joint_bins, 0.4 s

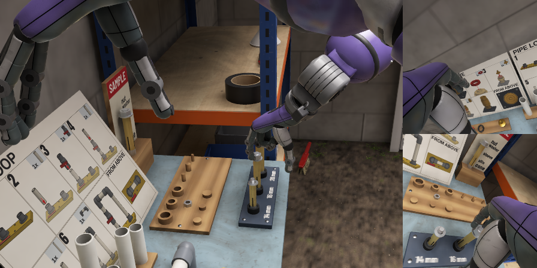R joints 83 105 -77 133 -137 65 -90, 355 -451 107, 0 0 -100, 72 -70 0, 52, tips 15 2 124, 15 94 125, 6 43 74, -10 40 66. L joints 141 11 -78 63 -104 94 -130, 603 4 448, 0 0 -100, -100 0 0, 96, tips 15 12 123, 21 -106 124, 4 -106 125, -13 -107 122. Torso joints 435. Base. Camera 527 356 597, -4 -89 -45, -99 8 -7

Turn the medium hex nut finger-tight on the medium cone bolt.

130 129 126 122 130 123 122 137 128 128 128 127 127 129 128 128 128 128 128 128 128 128 128 128 128 128 128 255 128 128 128 128 128 128 128 128 128 128 128 128 128 128 128 128
